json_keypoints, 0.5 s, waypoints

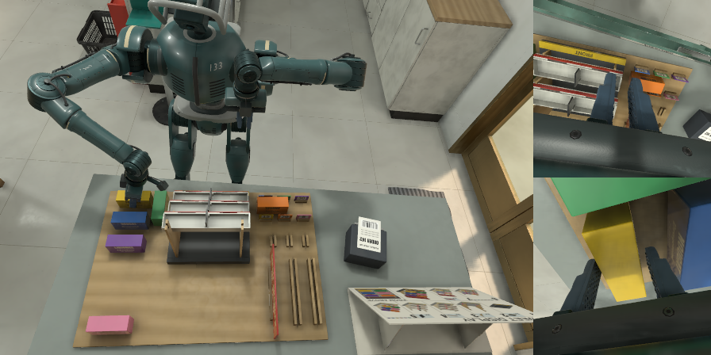R 439 -181 57, 2 -26 -97, 100 9 0, 52. L 300 168 321, -1 -1 -100, -8 100 -1, 16. Base. Camera 982 207 1086, -54 4 -84, -6 99 9
{"right": {"points": [437.0, -149.3, 172.5, 403.7, -183.8, 56.8, 475.1, -177.3, 56.6]}, "left": {"points": [300.6, 169.5, 440.7, 298.4, 186.3, 320.6, 301.4, 150.7, 320.9]}, "base": [0.0, 0.0, 0.000]}

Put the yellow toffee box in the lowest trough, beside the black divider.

{"right": {"points": [436.1, -149.4, 172.5, 425.8, -181.9, 56.7, 452.9, -179.3, 56.7]}, "left": {"points": [299.7, 168.9, 441.0, 297.6, 185.7, 320.8, 300.6, 150.1, 321.1]}, "base": [0.0, -0.1, 0.000]}
